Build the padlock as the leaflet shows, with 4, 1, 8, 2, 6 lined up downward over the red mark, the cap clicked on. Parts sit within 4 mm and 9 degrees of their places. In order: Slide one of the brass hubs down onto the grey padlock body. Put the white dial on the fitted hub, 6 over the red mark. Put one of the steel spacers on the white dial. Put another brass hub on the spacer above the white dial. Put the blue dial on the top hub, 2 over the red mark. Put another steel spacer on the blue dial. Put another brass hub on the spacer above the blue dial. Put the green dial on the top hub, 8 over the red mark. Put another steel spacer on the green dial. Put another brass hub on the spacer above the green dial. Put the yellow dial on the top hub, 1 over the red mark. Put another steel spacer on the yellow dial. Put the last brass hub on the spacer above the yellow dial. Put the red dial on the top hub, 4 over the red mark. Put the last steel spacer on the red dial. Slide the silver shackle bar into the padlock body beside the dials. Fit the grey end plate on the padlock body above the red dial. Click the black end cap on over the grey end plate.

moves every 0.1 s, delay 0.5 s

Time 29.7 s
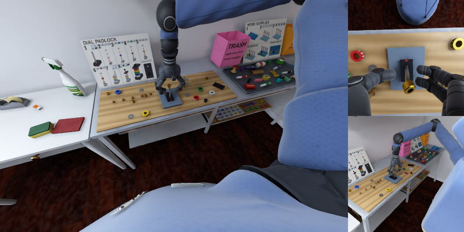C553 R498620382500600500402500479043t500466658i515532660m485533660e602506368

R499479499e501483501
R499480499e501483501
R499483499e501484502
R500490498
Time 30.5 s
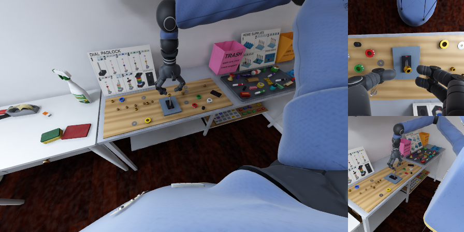C553 R498621382500600500402500479043t500466658i515532660m485533660e601507369

hold
R501493498e502493497
R506484498t500502500i500499500m500499500e504480491
R517475496t500506500i500495500m500495500e516475484
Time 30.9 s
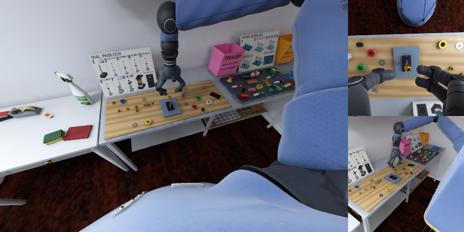C553 R498621382500600500402500479043t500466658i515532660m485533660e601508368

R531469494
R543472492i500495500m500495500e541478471
R549479492t500499500i500499500m500499500e544479468
R552486491t500501500i500498500m500498500e547490469
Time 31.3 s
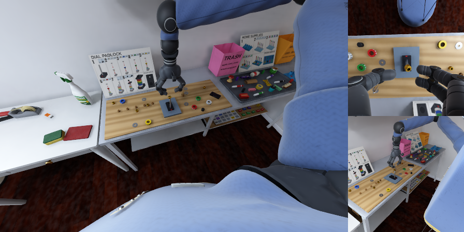C553 R499619382500600500402500479043t500467658i515532660m485532660e602504367

R554489491t500499500i500499500e548502471
R555490491t500502499i500497499m500497499e550508470
R555490491t500500499i500499500m500499500e550510468
R552491491t500502499i500498499m500498499e547512468
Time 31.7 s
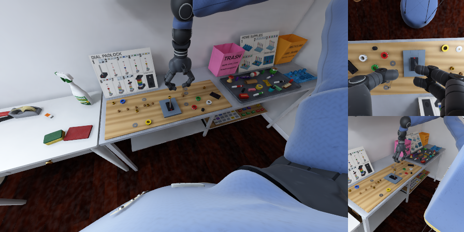C553 R515609379499600500402499479033t500472658i515527660m485527660e617494355

R547492491500500498500t500500501i500500501m500499500e540513471
R539493493m500501500e530507475
R526494495t500500501e518496479
R514496497m500501500e509492486
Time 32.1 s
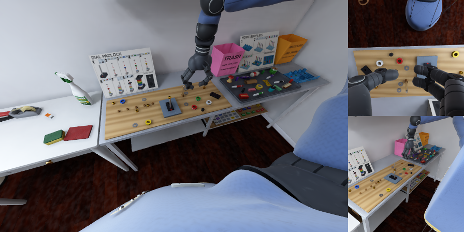C553 R538605376499600500402499479030t500472658i515525659m485525660e639496342

R505498498e503496494
hold
hold
hold
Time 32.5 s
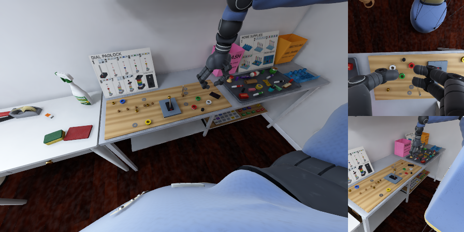C553 R555603373499600500402499479030t500472659i515525660m485525660e652498330

hold
R500498499
R501497499501501500500
R502497500
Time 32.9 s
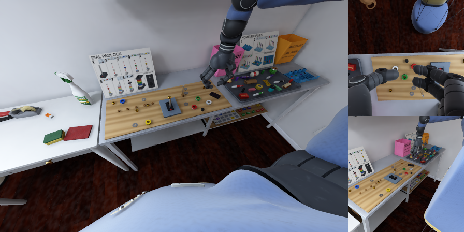C553 R557603373500600500402500479030t500473659i515525660m485526660e652496329

R503497500501501500500
R504497500500502500500
R506496500501502500500e507500493
R507496501501502500500e508499491
R508495501501503500500e508500491
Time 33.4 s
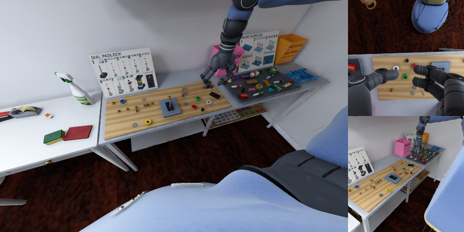C553 R557602373500600501402500480030t500473659i515525660m485526660e653496328

R509495501502503500500e509502490
R510494502502503500500e511502489
R511494502502504501500e511503488
R512494502502504501500e511503487
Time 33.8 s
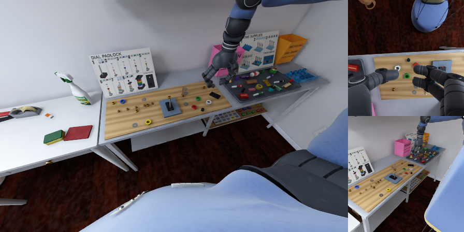C553 R560601374500600502402500482030t500473659i515525660m485526660e655496326

R513494501502504500500e512503486
R514494501502505500500e512503486
R514494502502505501500e513504484
R515494502502505501500e514505484
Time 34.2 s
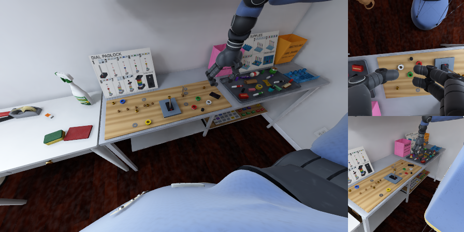C553 R564600375499600504401499488030t500473659i515525660m485526660e658496321

R516494501502505501500e514506483
R516493501503506501500e514506483
R516494501503506501500e515508482
R516495501502506501500e514507483
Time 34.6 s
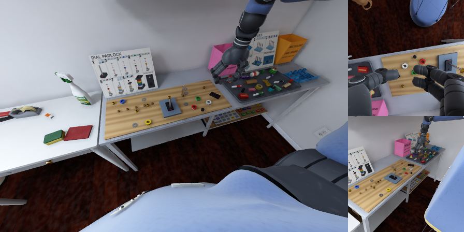C553 R570598377498600506400498494030t500473659i515525660m485526660e663496315

R516495501502506502500e516510481
R517495500503506502500e516511480
R517496499503506502500e515513481
R516497500502506502500e515513482
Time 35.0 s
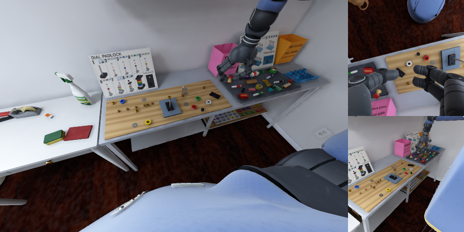C553 R577596378496599510400496502030t500473659i515525660m485526660e668498308

R515497500502506503500e514514482
R514498500502506503500e514515482
R514499499502506503500e514517482
R513500499502506503500e514519483
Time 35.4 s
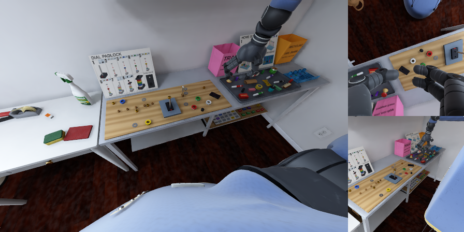C553 R585595379494599514401492511030t500473659i515525660m485526660e674502300

R512500499502506503500e514520484
R511500500502506503500e513520485
R510501500502505504500e512522485
R508502500502505504500e512525487
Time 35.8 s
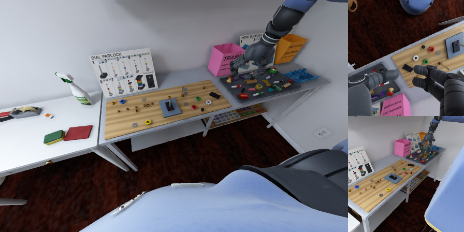C553 R591594379490598517403487519030t500473659i515525660m485526660e679507293

R507503500502505504500e512527488
R506503500502505504500e510526489
R504503501502505504500e510527490
R503504501501504504500e509527492
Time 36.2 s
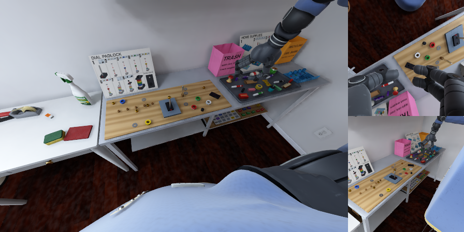C553 R596595380486597521405481526030t500473659i515525660m485526660e684514287

R501505501501504505500e508529493
R499505502501504505500e508530494
R498505502501504505500e506531497
R497505503501503504500e505530499
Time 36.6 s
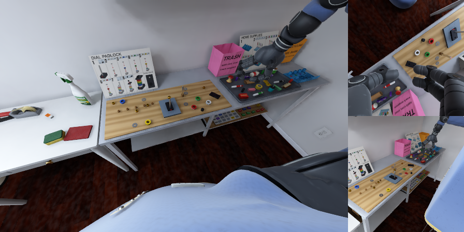C553 R599597380482595524409474533030t500473659i515525660m485526660e688523282

R495505503501502504500e504532501
R493504504501502504500e504532502
R491504504501502505500e503532502
R490504505501502505500
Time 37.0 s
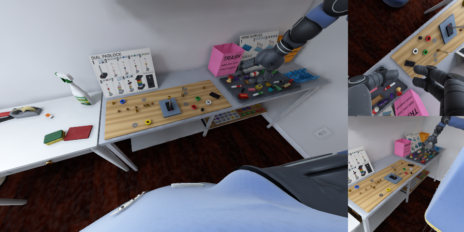C553 R599600382476593526413467537030t500473659i515525660m485526660e691532280

R488503505501502504500
R487503506501502504500e499528508
R486502506501501504500e498529508
R484502507501500504500
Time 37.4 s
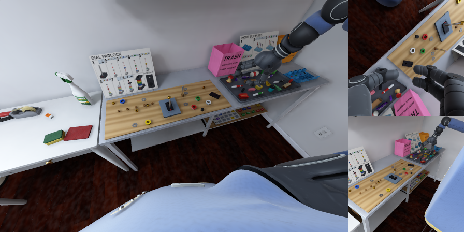C553 R597603383471591528417461539030t500473659i515525660m485526660e692541280

R484501507501500503500
R482501508501501503500e496526514
R480501509501500504500e496516511
R481500507501500504500e497507508
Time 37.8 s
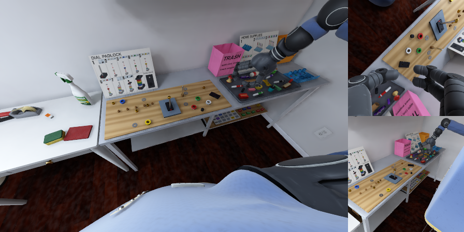C553 R592605385465589530420455541030t500473659i515525660m485526660e692551282

R483500505500500503500e498505506
R484499505501500503500
R484499504501499503500
R483499504e497507507
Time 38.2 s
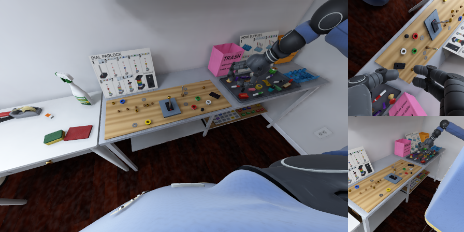C553 R586606389461587531423451540030t500473659i515525660m485526660e690563288

R483498505501499502500e496504509
R484498504501500502500e497504506
R485498503500500502500e497506506
R486497503500499502500e497504506
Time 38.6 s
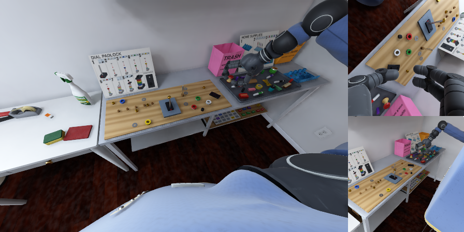C553 R579606391457585532425447539030t500473659i515525660m485526660e688567292

R487497503501499502500e498501504
R487498502e498502504
R488497502501499501500e498502504
R488497502e499501503
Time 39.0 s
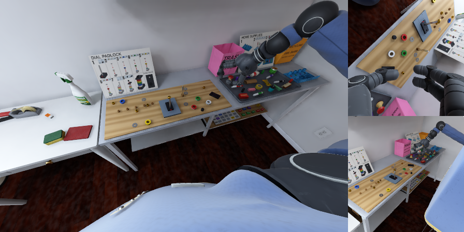C553 R573606393455583532426445539030t500473659i515525660m485526660e686571297

R489497502500499501500
R490497501500499501500
R492497501
R494497500501500501500e501498498
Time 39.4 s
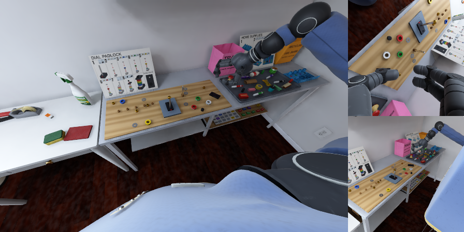C553 R568606395453582532427443537030t500473659i515525660m485526660e684573301

R494497500e502497497
R495498500e502498497
R496498500e500499500
R497498499
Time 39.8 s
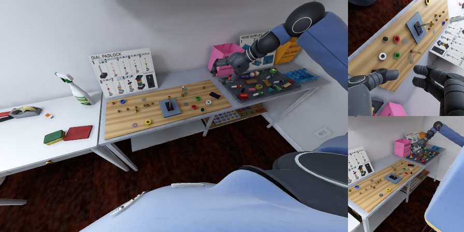C553 R564605396451581531427442536030t500473659i515525660m485526660e682575305

R498498499
hold
hold
R490499498500498498500t500503500i500497500m500498500e495501509
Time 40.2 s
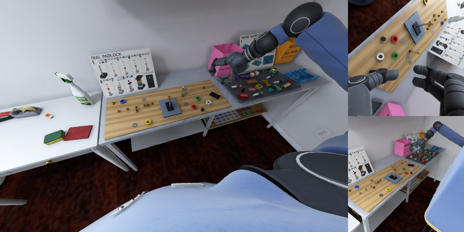C553 R563605396451581532427442536030t500473659i515525660m485526660e682574306

R481500497499497495500t500502499i500499499m500499500e487502524
R480501497498497494500t500503499i500497499m500498500e485501527
R484500497499498494500t500499500i500499500m500500501e487497523
R486500496499498494500t500501500i500498500m500499500e491490518
R486499496499498495500i500500501m500498500e492484516
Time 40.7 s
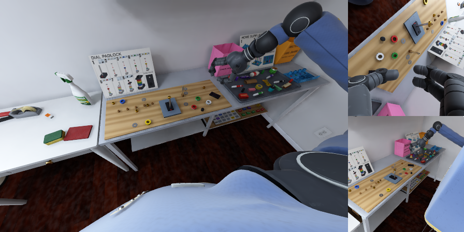C553 R561605396451581531427442535029t500473659i515525660m485525660e680575307

R487499497499498495500i500499500e494480513
R487500498499497495500t500499500m500499500e494478513
R486500498499497495500t500500501i500500499e492478515
R486499498499497495500i500501500e491478515
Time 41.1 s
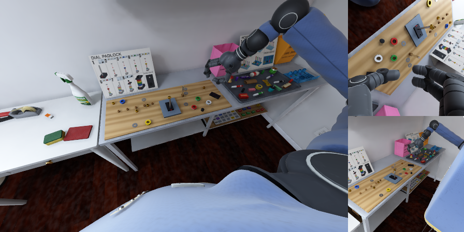C553 R554606395457586528421449533026t500475658i515523660m485524660e675573318

R486499497498497495500t500501500i500501500e491476514
R486500497498497495500
R486500497498497494500e489475516
R486500497498497494500e489469514
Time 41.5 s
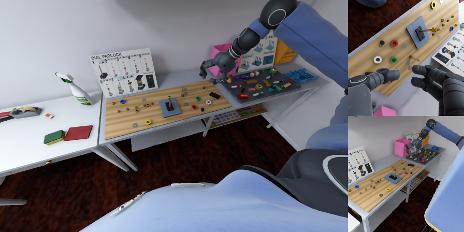C553 R549606395462589525416455531025t500475658i515522660m485523660e671564326

R485498497498497494500e486467515
R486500497498497494500e483475516
R483500497498496493500e479472519
R479501497497494491500e471463524
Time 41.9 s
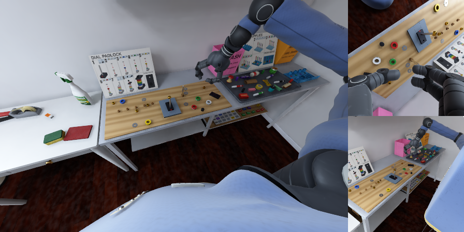C553 R544607394468592521412462528024t500476658i515523660m485523660e666556333

R476500497496494489500e464459528
R475500496496494488500e458456528
R473501496495492488500e450454528
R471501495494491487500e443452528
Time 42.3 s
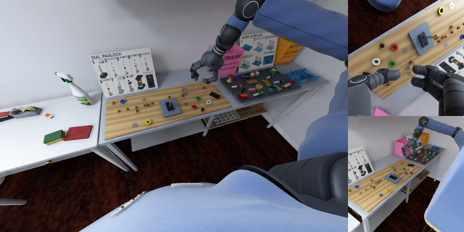C553 R538608393475595517407471525024t500476658i515523660m485523660e658542341

R469501496493491486500e436454528
R469502496493491486500e432458525
R469503496492491487500e429462521
R469502495492492488500e427466517
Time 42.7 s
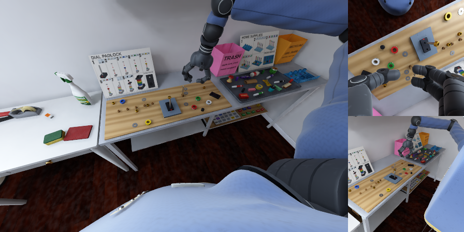C553 R529609392490599510402488517024t500476658i515523660m485523660e640523352

R469501495492492488500e426469513
R468502495492492488500e423472510
R468503496492492489500e423477507
R467503496492492490500e422482504
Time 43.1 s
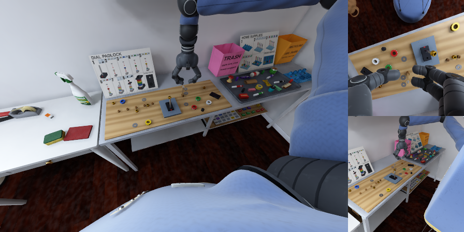C553 R517611390509600499400509504024t500476658i515523660m485523660e612505363

R468506495491493490500e422488501
R468513492491493490500e420495500
R474520491492494491500e429502499
R487524491496496495500e454503499
